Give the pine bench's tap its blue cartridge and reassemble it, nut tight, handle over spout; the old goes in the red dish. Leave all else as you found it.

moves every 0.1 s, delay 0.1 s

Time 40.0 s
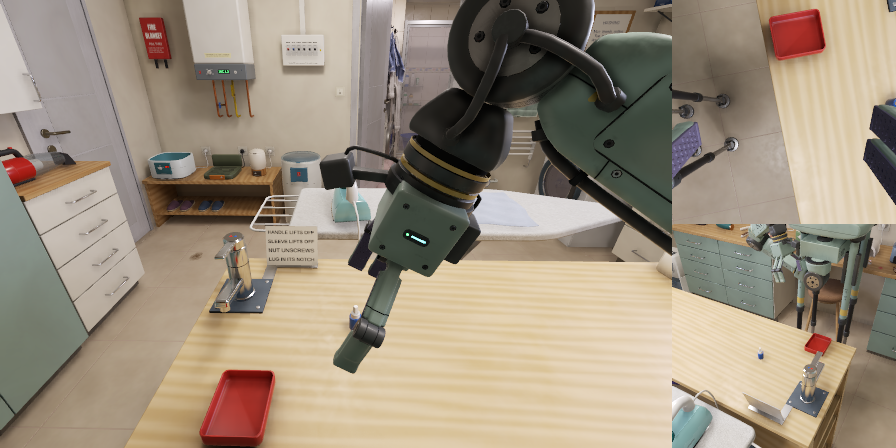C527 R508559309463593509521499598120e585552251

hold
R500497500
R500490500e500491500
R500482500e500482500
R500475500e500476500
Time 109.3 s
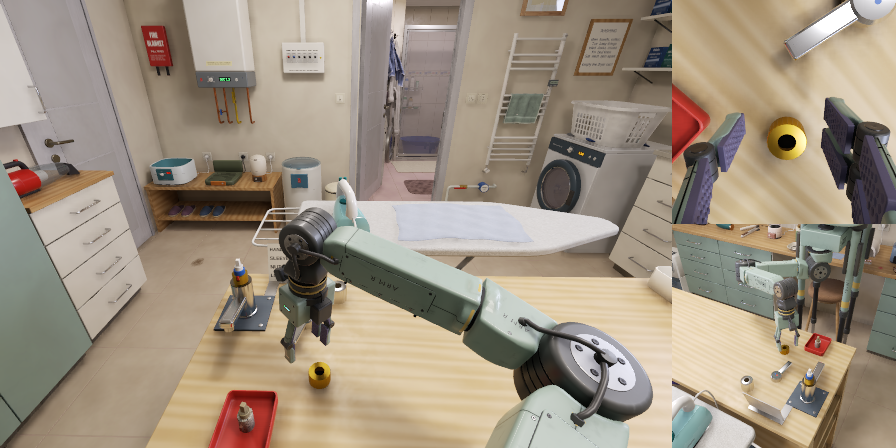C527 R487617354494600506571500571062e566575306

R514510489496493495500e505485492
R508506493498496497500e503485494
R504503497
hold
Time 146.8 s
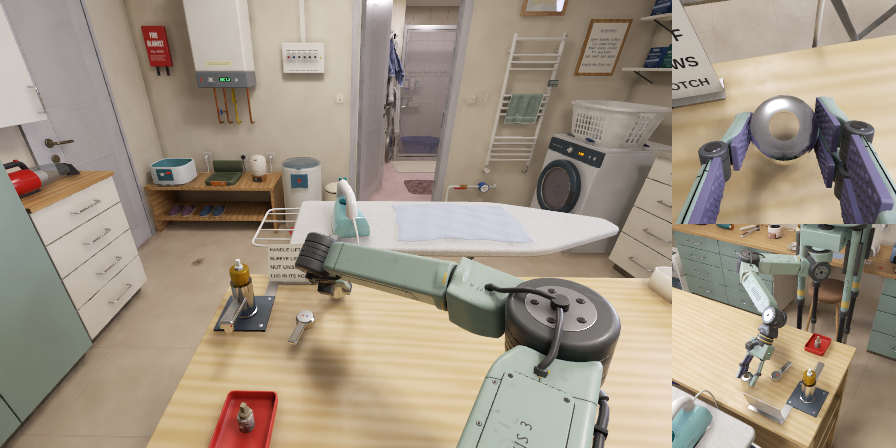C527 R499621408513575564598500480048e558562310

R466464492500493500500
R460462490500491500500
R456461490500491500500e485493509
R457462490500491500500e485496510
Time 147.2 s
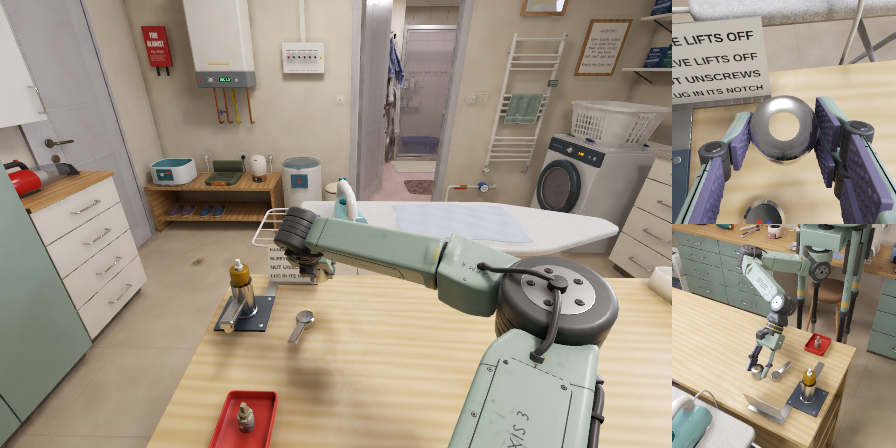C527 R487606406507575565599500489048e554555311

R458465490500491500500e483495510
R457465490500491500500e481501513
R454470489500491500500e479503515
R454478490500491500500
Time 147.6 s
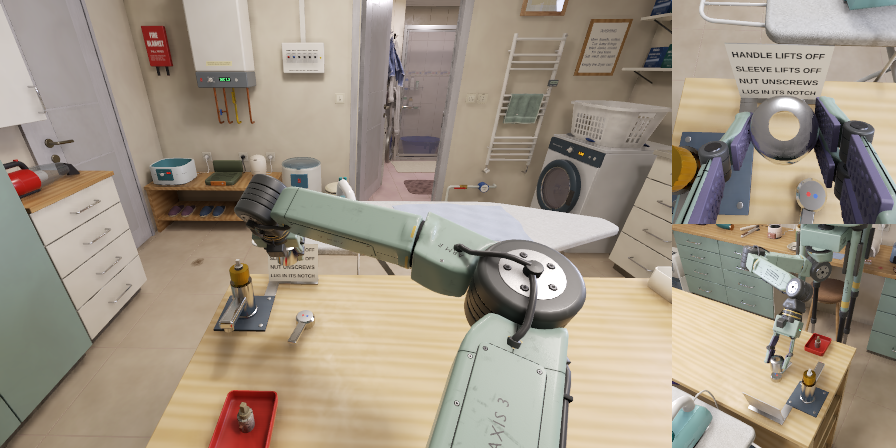C527 R469591401499575566600500502048e547554315

R454486489500491500500
R457493489500492500500
R467504492500494500500
R477513495500496501500
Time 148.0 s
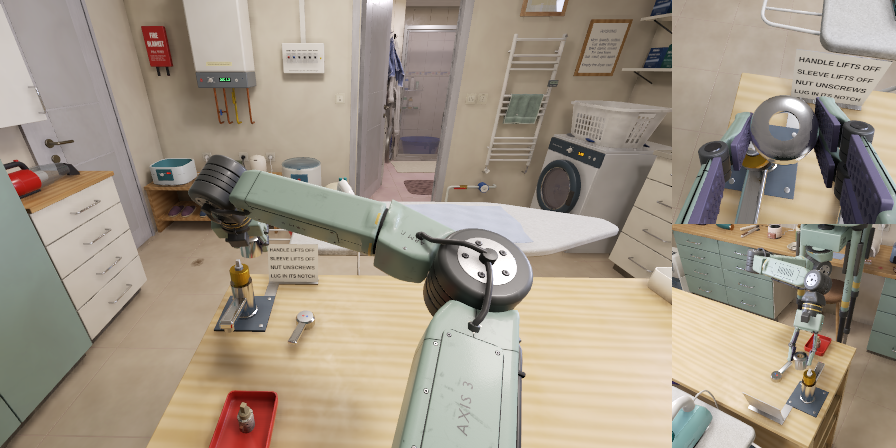C527 R450584397491576565599500514048e537553320

R489518498
R496519499
R500514500
R501509500
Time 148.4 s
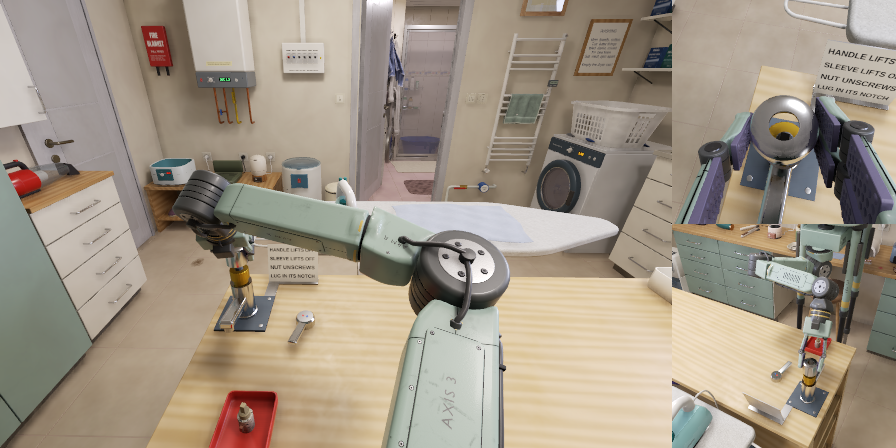C527 R444590395488576564598500518048e535556323

hold
R500501500
hold
hold
hold
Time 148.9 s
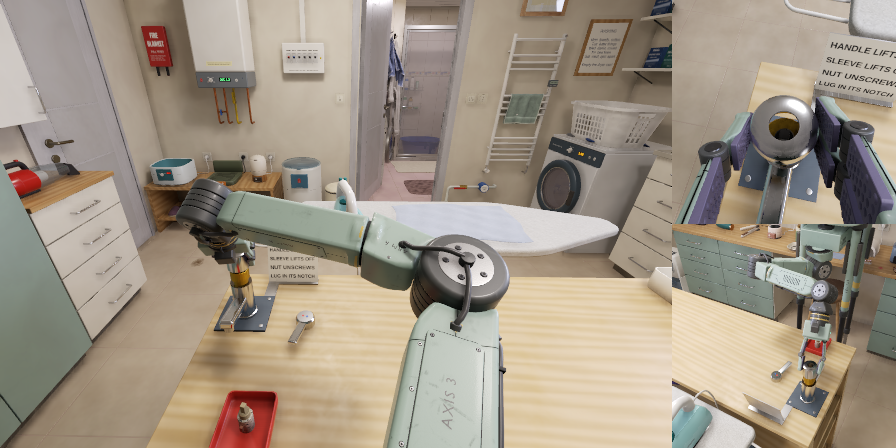C527 R444593395488576564598500518048e535557323

R501501500
R501502500
R500504500
R500505500
R500506499
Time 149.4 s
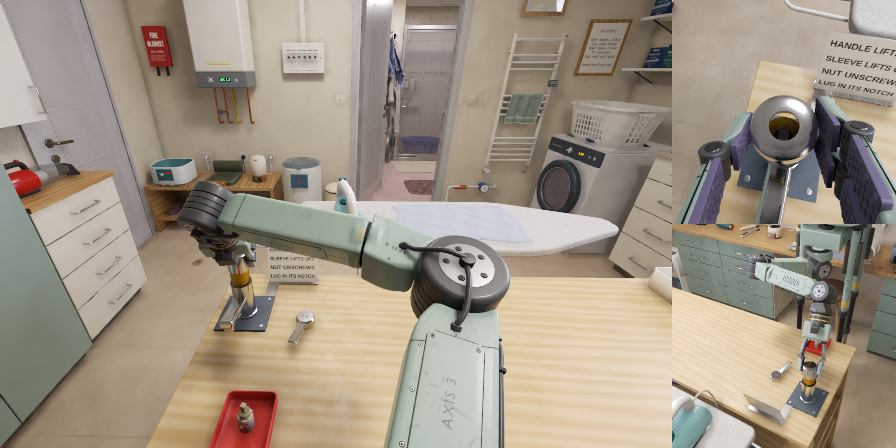C527 R444594395488576564598500518048e535557323

R500506500
R500506500
R500506500
R500506500
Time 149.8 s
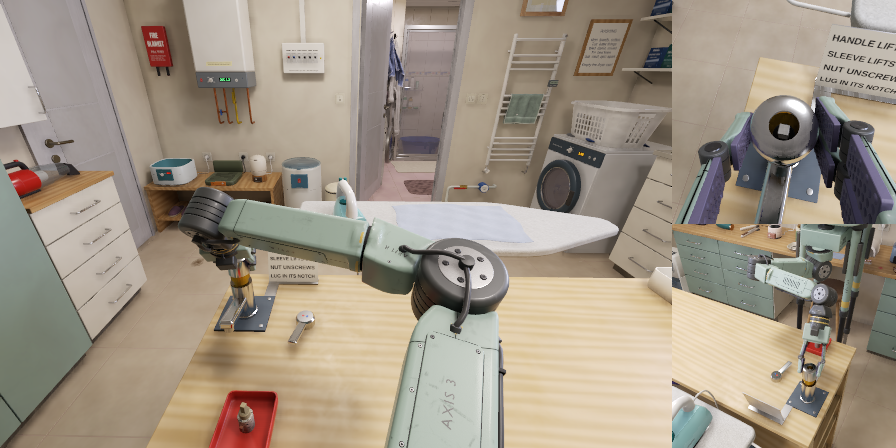C527 R444596395488576564598500518048e536558323

R500506500
R500506500
R500506500
R500506500
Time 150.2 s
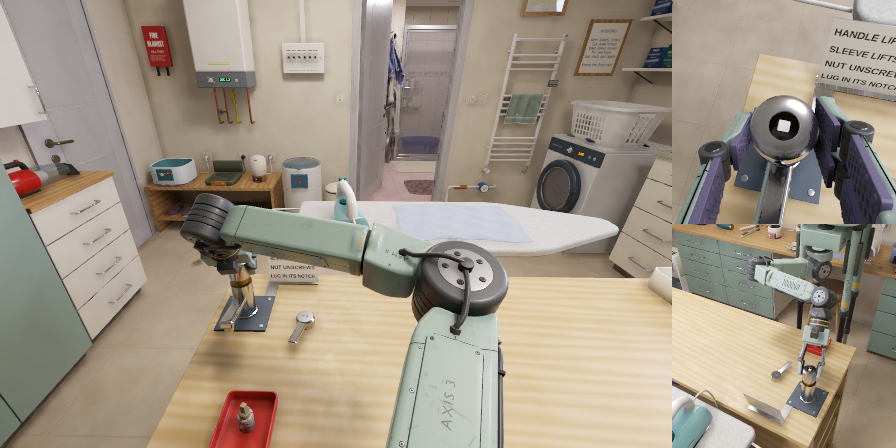C527 R444599395488576564598500518048e536559323

R500506500
R500506501
R500506501
R500505501
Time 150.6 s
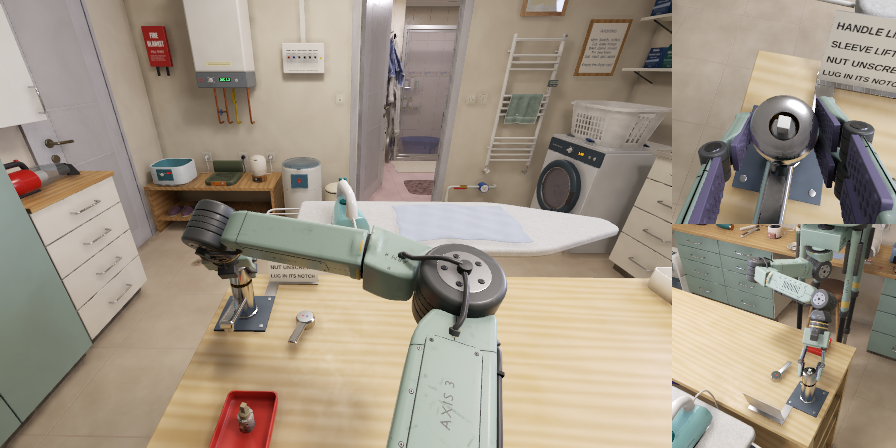C527 R444601395488576564598500518048e536560324

R500506501
hold
R500502501501500500522
hold
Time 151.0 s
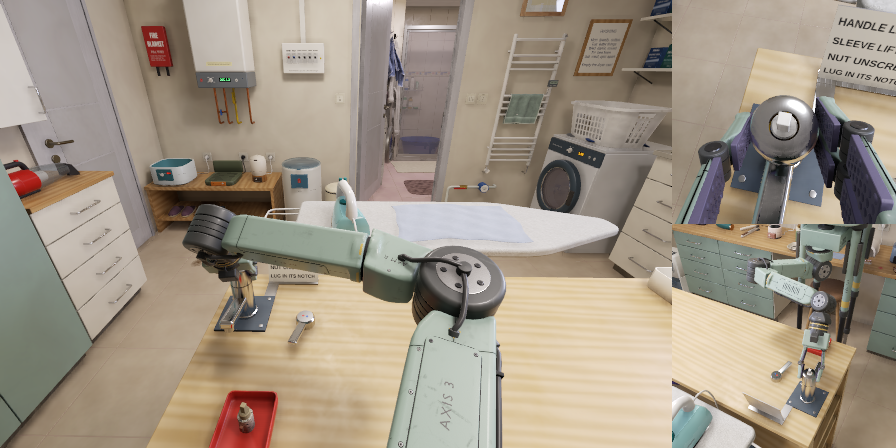C527 R444603395488576564598500518048e536561324

hold
hold
hold
hold
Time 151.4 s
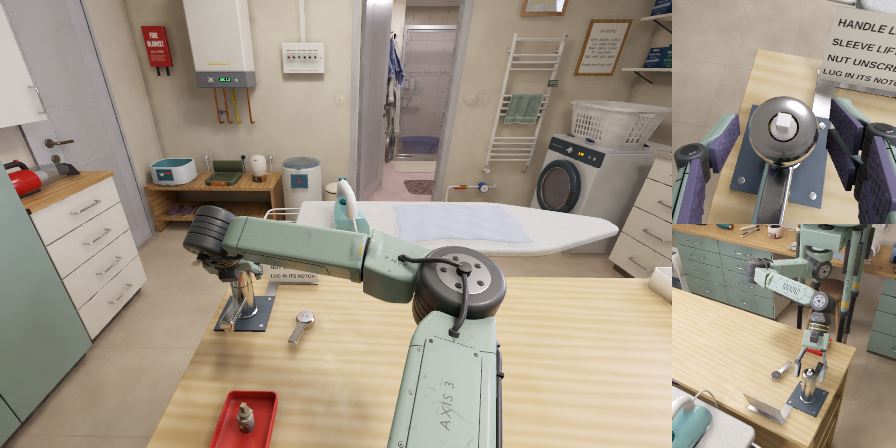C527 R444603395488575565598500518070e536561324

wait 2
R500494498
R501488496
R501478493
R502471492
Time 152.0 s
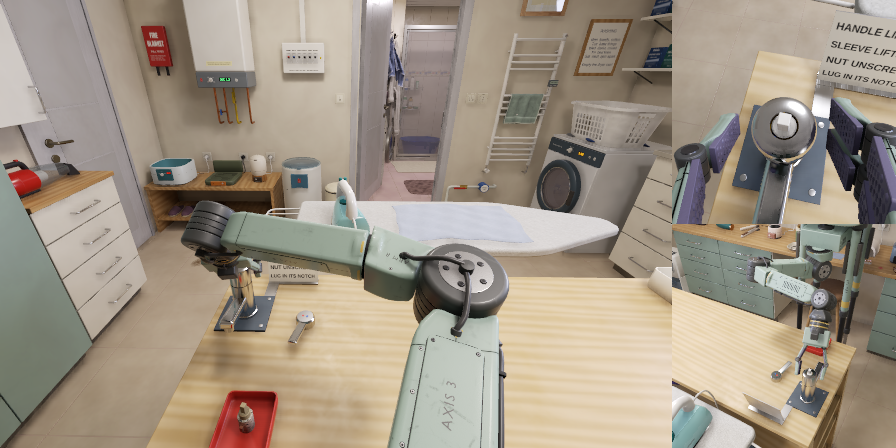C527 R444600394488575565598500518070e536560323

R503467490
R506470490
R514482491499500499500
R524497492499501499496
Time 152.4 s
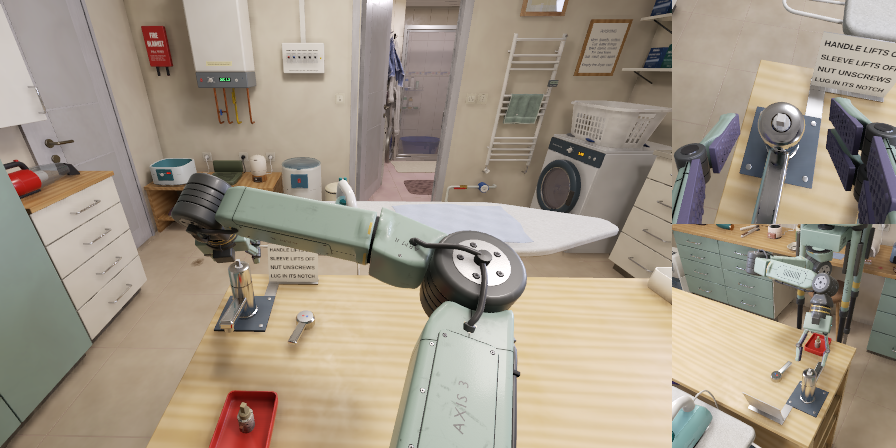C527 R446587390488575565598500518070e538554321

R534514493499502500500
R541526493499502500500
R542534494498502500500
R540537494
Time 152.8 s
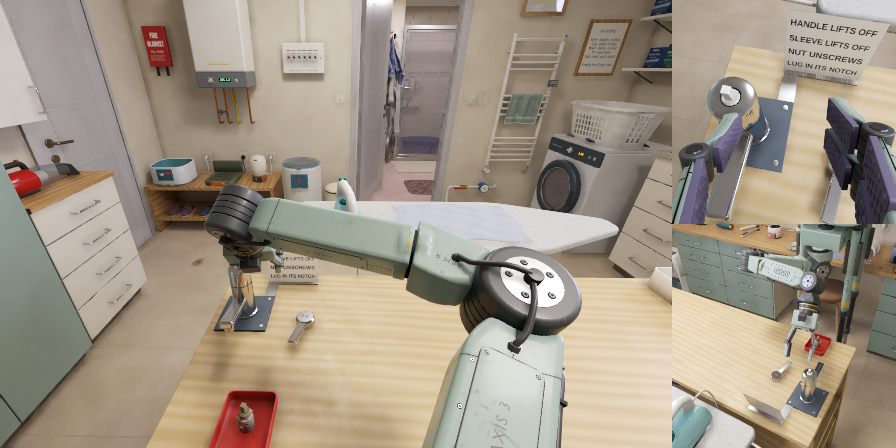C527 R461594387490576564599500516066e548556315

R538540494498502500500
R534539495
R530536495499502499500
R523529496499502499500
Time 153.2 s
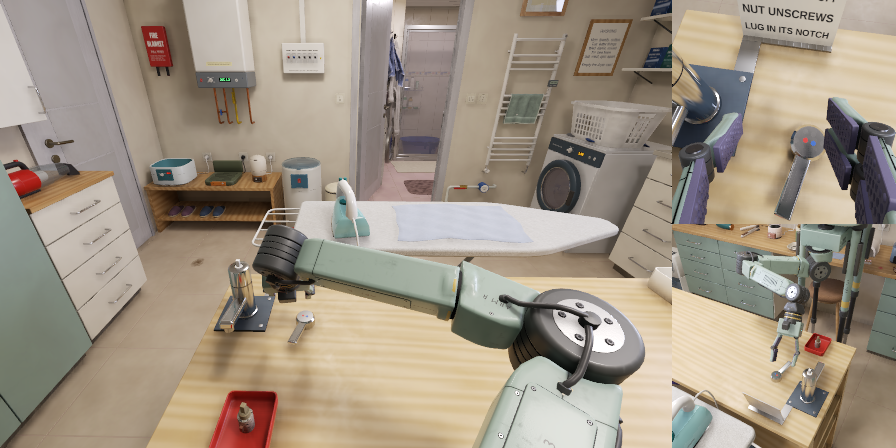C527 R476610385491577563599500513066e561565308

R516520497
R510512499
R505506499
hold
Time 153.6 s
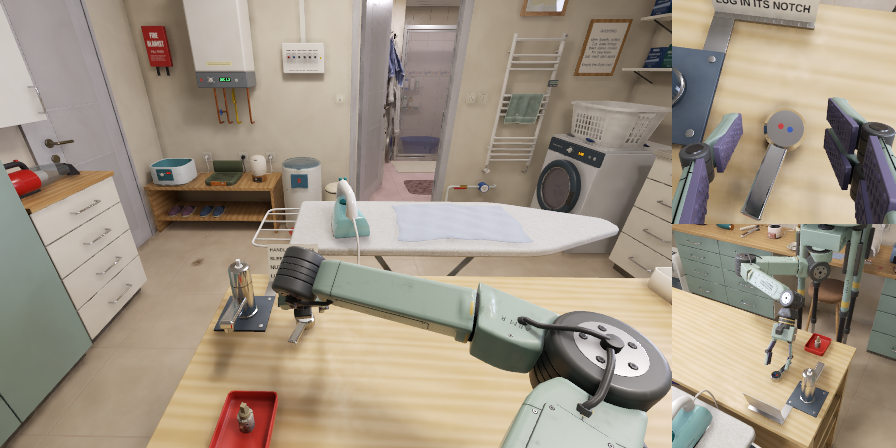C527 R482617384493578563599500512066e566570304

hold
hold
R500503501
R500507503
R499514504
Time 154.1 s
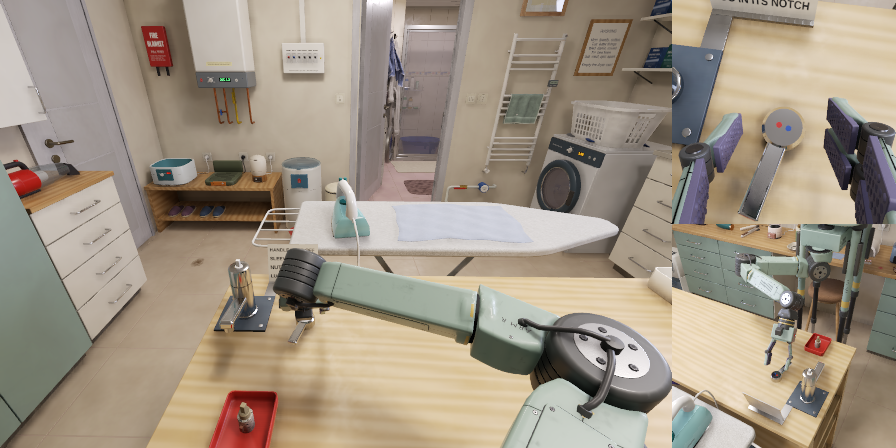C527 R482619384493578562599500512066e567570304

R499518505
R499519505
R500516505
R500512503
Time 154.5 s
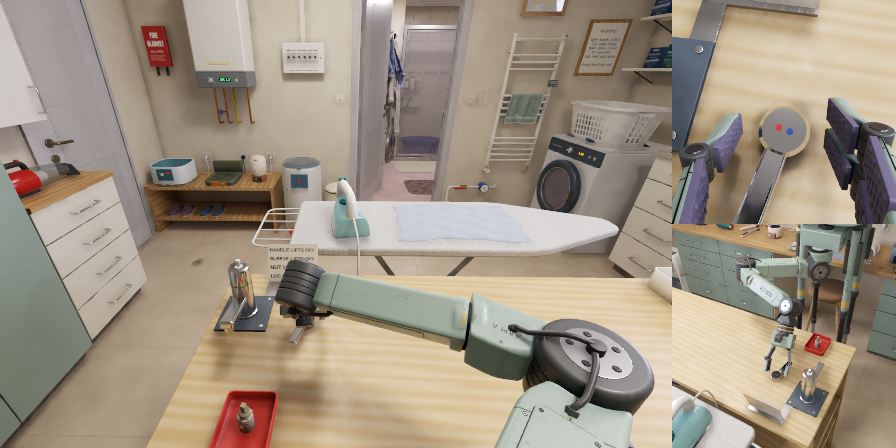C527 R482625386493578562599500512066e566574305

R500507502
R500504501
hold
hold
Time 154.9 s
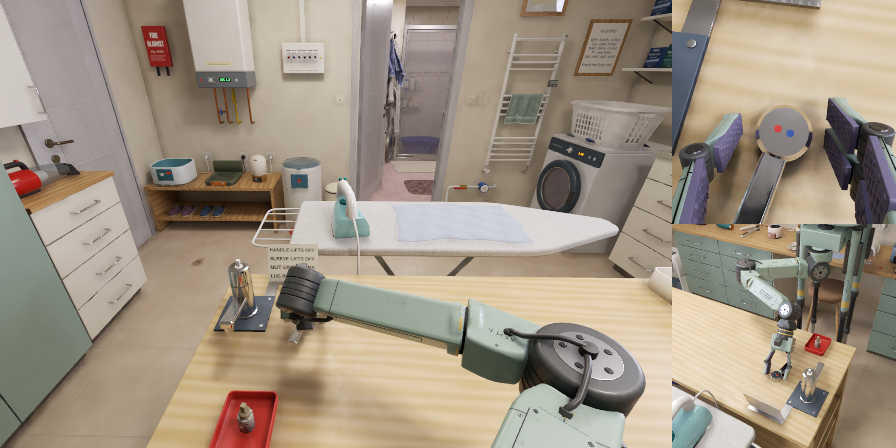C527 R482628387493578562599500512066e566576306

R500499500500500500460
R500499500499500500460
R500500500500500500460
R500500500500500500460
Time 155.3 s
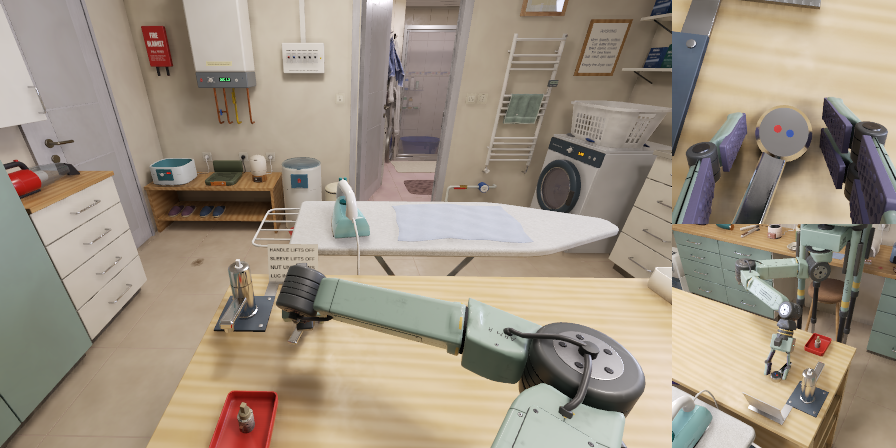C527 R482628387493578562599500512056e566576306

R500501499500500500460
R500500500500500500460
R500500500500500500490
R500500500500500500490
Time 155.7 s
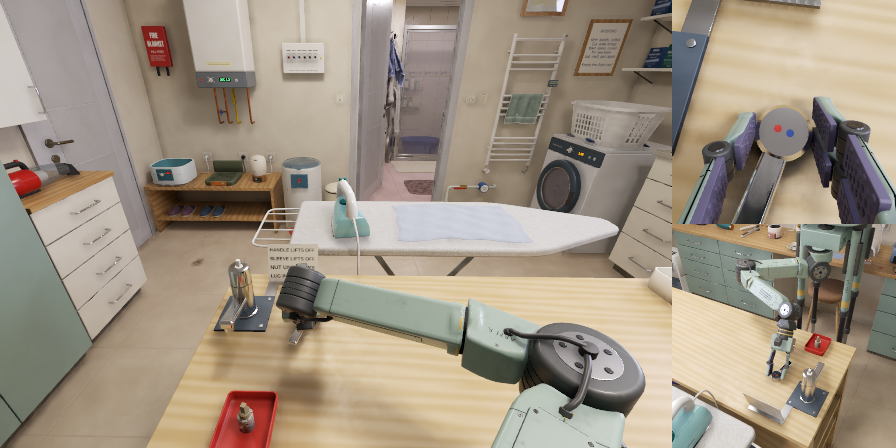C527 R482628387493578562599500512044e566576306

R500500500500500500490
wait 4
R500495500
R500490500
R498480500
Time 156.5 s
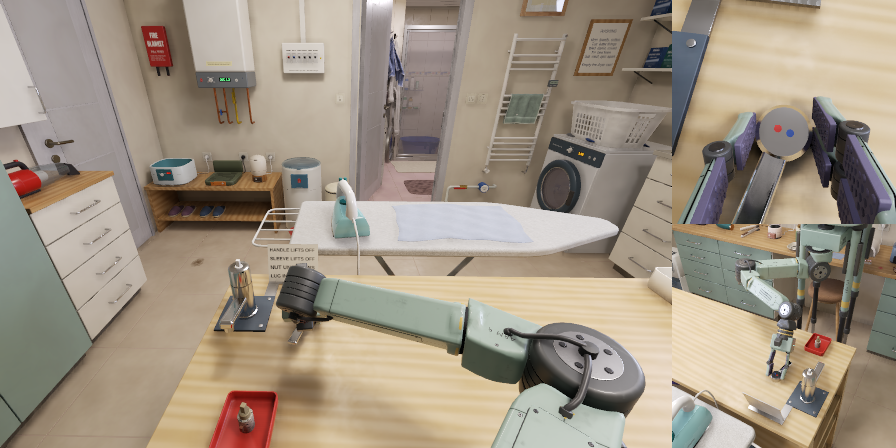C527 R482628387493578562599500512044e566576306

R495472501500499500500
R487463503500497500500
R479459505500496500500
R472455506500495500500
